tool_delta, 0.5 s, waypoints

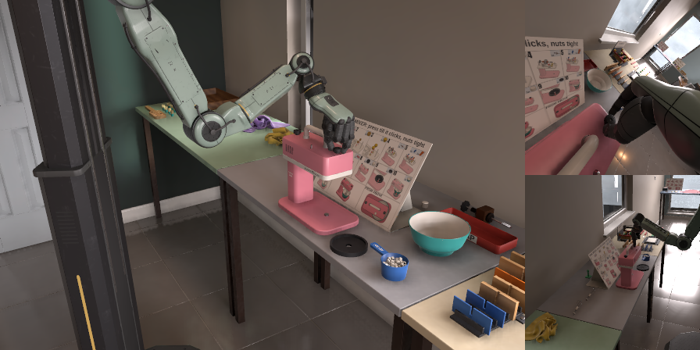R 209 479 1347, 0 100 0, 75 0 -67, 10, tips 19 35 148, 21 76 150, 9 53 78, -14 51 69. Base. Camera 1549, -1 39 92, 100 3 0

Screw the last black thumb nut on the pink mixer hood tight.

R499500500501500413504t501496500i500504500m500500501r500500501 B500500500
